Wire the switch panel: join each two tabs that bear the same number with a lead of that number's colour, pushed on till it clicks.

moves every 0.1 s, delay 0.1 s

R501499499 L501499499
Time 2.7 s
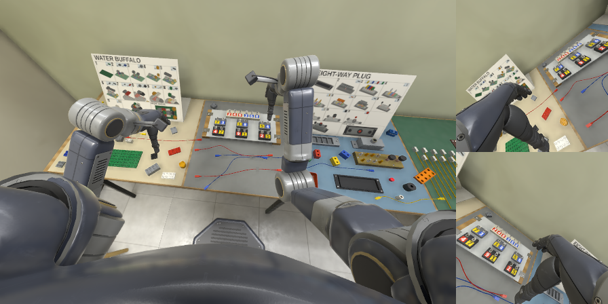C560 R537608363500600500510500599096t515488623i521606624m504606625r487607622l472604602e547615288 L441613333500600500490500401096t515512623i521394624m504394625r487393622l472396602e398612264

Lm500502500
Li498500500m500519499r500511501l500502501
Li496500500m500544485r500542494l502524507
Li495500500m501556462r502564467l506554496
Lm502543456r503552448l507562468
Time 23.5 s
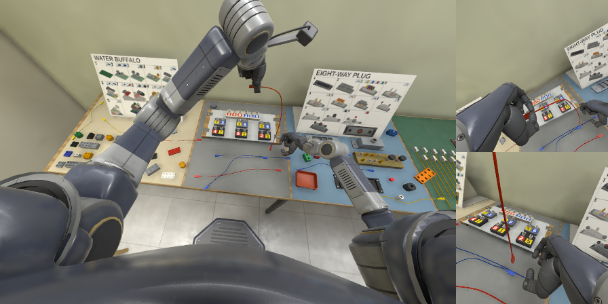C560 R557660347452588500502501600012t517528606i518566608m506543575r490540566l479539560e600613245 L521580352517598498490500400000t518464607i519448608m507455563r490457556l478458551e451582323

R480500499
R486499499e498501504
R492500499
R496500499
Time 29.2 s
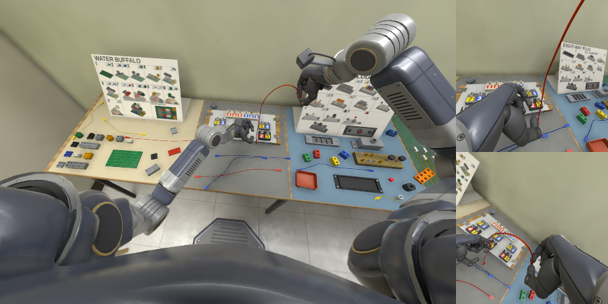C560 R556589349496600495500505600000t518534606i519555609m506545563r490542556l478542551e615567280 L526640352574567493490500400012t518472606i518434608m507457572r490460562l478461557e438629270

L492499500500500502500m500500501r500499503
L486499500501500505500l500500501
L482499500501500507500
L477498501501500508500
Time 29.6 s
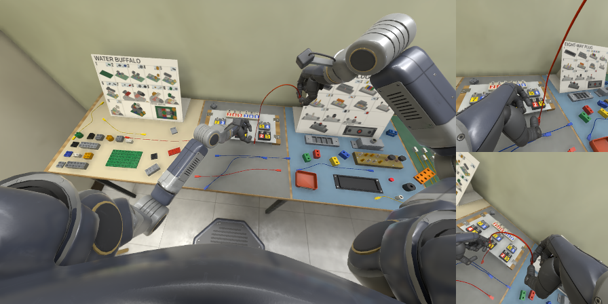C560 R556589349496600495500505600000t518534606i519555609m506545563r490542556l478542551e615567280 L523640352571570493490500400012t518472606i517434608m507457574r490460565l479461559e437629270

L473498502501500510500
L473498502501500510500e493500504
L473498502501500510500
L476499501501500509500
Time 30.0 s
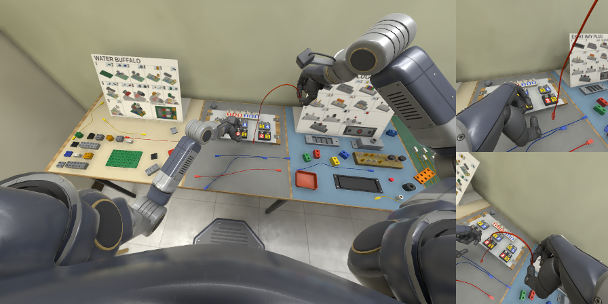C560 R556589349496600495500505600000t518534606i519555609m506545563r490542556l478542551e615567280 L510639354559580495491500400012t518472606i517434608m507457574r490460566l478461560e435628270

L480499501501500508500
L485500500500500506500
L490499500500500504500
L495499500
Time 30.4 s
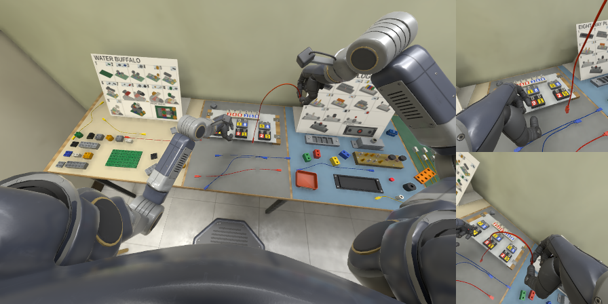C560 R556589349496600495500505600000t518534606i519555609m506545563r490542556l478542551e615567280 L502639354550586495491500400012t518472606i517434608m507457574r490460566l478461560e434628270

hold
hold
hold
L505503499500503499500
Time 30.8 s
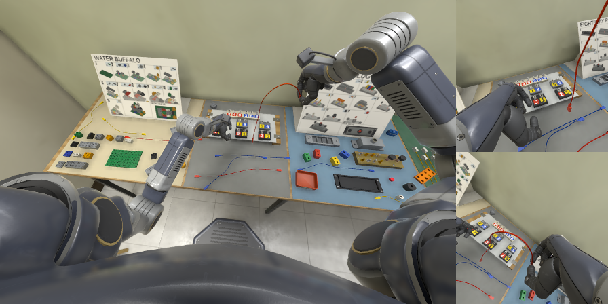C560 R556589349496600495500505600000t518534606i519555609m506545563r490542556l478542551e615567280 L502639354550587495491500400012t518472606i517434608m507457574r490460566l478461560e434628270

L513508499499506499500
L523513499497510499500
L530517498496513499500
L534516496496513498500
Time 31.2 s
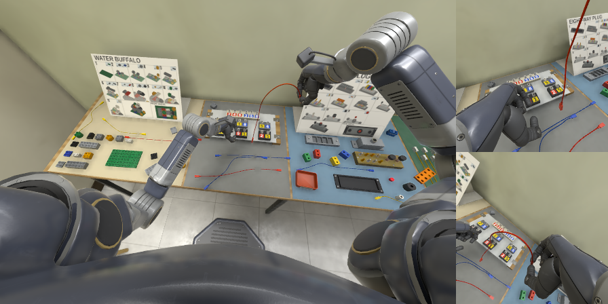C560 R556589349496600496500504600000t518534606i519555609m506545563r490542556l478542551e615567280 L509644354550586487479497402012t518472606i517434608m507457574r490460566l478461560e434627274

L534512494497510498500
L530506492499505499500
L524501492e505496511
L516499493500500500500
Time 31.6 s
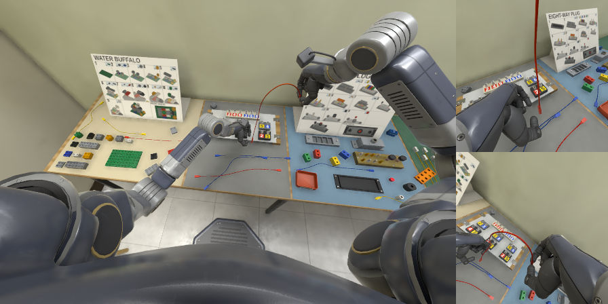C560 R556589349496600495500505600000t518534606i519555609m506545563r490542556l478542551e615567280 L523648351549584478467494406012t518472606i517434608m507457574r490460566l478461560e435624282

L508498496
L503499498
hold
hold
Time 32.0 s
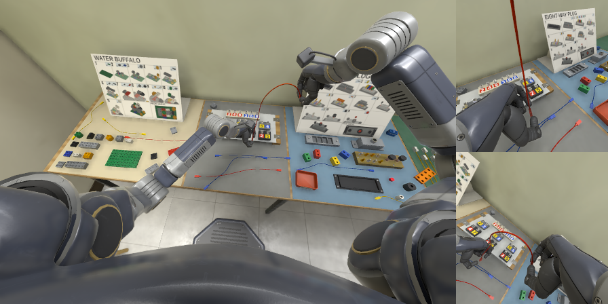C560 R556589349496600495500505600000t518534606i519555609m506545563r490542556l478542551e615567280 L527648350549584478467494406012t518472606i517434608m507457574r490460566l478461560e437623285

hold
L498499499
L497498500t500496500i501504500
Ri502492495r500501500 Lt500495500i501505500
Li501505500
Li500505500
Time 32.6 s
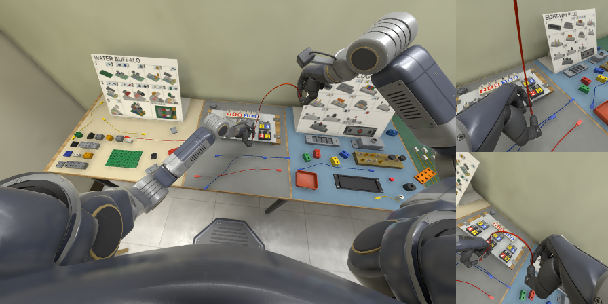C560 R556589349496600496500504600000t518534606i519555609m506545563r490542556l478542551e615567280 L526648350549584478467494406008t518470606i518436608m507457574r490460566l478461560e436623285

Li500505500
Lt500499500i500505500
Lt500498500i501505500
Lt500497500i501505500
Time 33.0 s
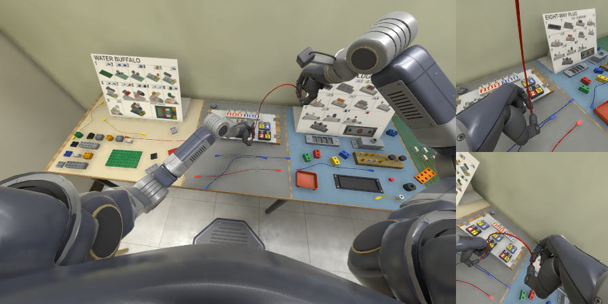C560 R556589349496600495500505600000t518535606i520555609m506545563r490543556l478542551e615567280 L526648350549584478467494406002t518467606i518443608m507457574r490460566l478461560e436623285

Lt500498500i500501500
Lt500499499i500502498
Lt501497497i501504496m500500497r500500497l501500497
hold
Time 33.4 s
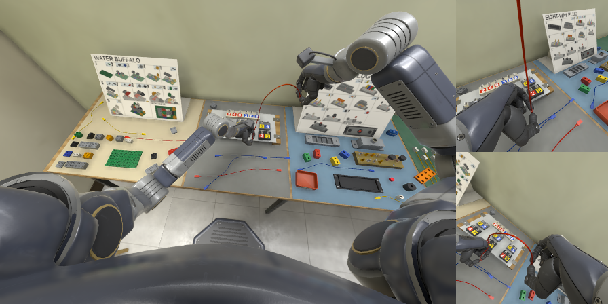C560 R556589349496600495500505600000t518535606i520555609m506545563r490543556l478542551e615567280 L526648350549584478467494406001t517466607i519444609m507457574r490460566l478461560e436623285

Lt501495498i501505498m500500497r500500497
Lm500500497r500500497l501499497
Lm500500497
Lt500496498m500500497r500500497
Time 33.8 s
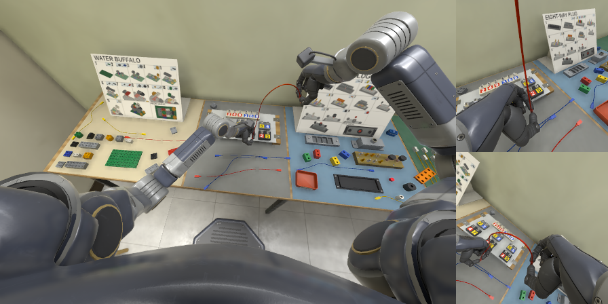C560 R556589349496600495500505600000t518535606i520555609m506545563r490543556l478542551e615567280 L526648350549584478467494406000t518465606i519445608m507456570r490460562l479460556e436623285

Li501505497m500500497r500499497l500500498
hold
Lm500500497r500499497l500500498
hold
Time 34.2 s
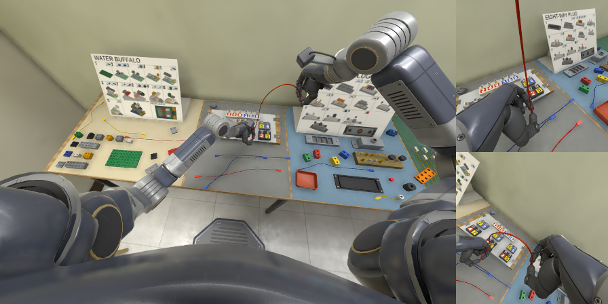C560 R556589349496600495500505600000t518535606i520555609m506545563r490543556l478542551e615567280 L526648350549584478467494406000t518465606i519445608m507456566r490459559l479460553e436623285

hold
Lm500499498r500499499l500499499
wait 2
Lr499499499l500499499
hold
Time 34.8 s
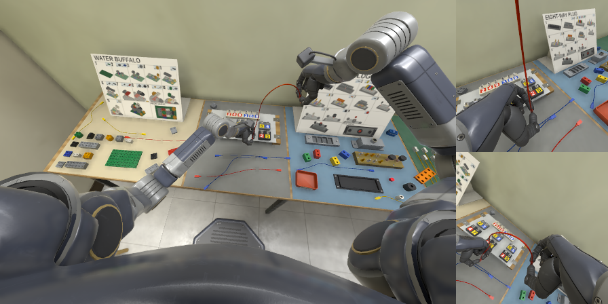C560 R556589349496600495500505600000t518535606i520555609m506545563r490543556l478542551e615567280 L526648350549584478467494406000t518465606i519445608m507455563r490458556l478458551e436623285

hold
R502503502500501501500 L500497503501500501500
R506508507501502503500 L503494508
R511516514502505506500 L506490515501499500500
R515522520504507508500 L509486521502499500500
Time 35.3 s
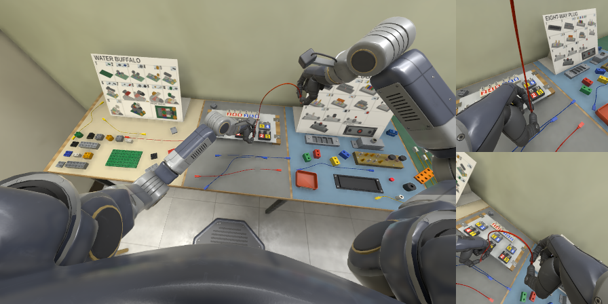C560 R558593353491600497503503600000t518535606i520555609m506545563r490543556l478542551e615571278 L528646354548585479468494405000t518465606i519445608m507455563r490457556l478458551e438621289

R519528524505509510500 L512483527503499501500
R522531527505510511500e497530486 L514481531503498501500
R523533529505510512500e495529487 L514479532503498501500
R523533529506510512500e492529489 L514479532503498501500
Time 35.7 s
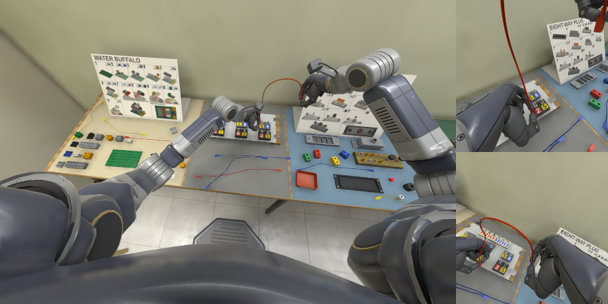C560 R566604363477597505516499599000t518535606i520555609m506545563r490543556l478542550e614581273 L533639366547586483470497405000t518465606i519445608m507455563r490457556l478458551e441615298

R522534529506511512500e489528493 L514479532503498500500
R521533528506511511500 L513479531503498500500
R519529525505509510500 L511481528503499501500
R516524522504508509500 L510484524503499501500
